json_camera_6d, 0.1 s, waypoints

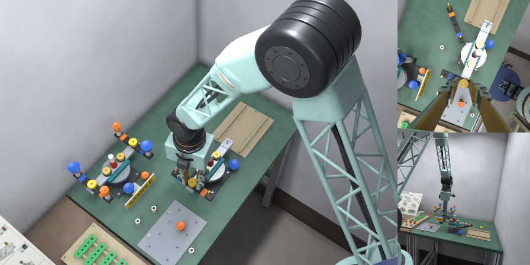R -20 152 1307, 2 55 83, 93 30 -22, 36. Base. Camera 1312, -1 -55 -84
{"arm": {"position": [-0.020, 0.152, 1.307], "rotation": [0.374, -0.776, 0.509, 0.927, 0.301, -0.222], "gripper": 0.036}, "base": [0.000, 0.000, 0.000]}

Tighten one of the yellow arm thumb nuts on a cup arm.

{"arm": {"position": [-0.021, 0.151, 1.307], "rotation": [0.373, -0.776, 0.509, 0.928, 0.300, -0.222], "gripper": 0.015}, "base": [0.000, 0.000, 0.001]}
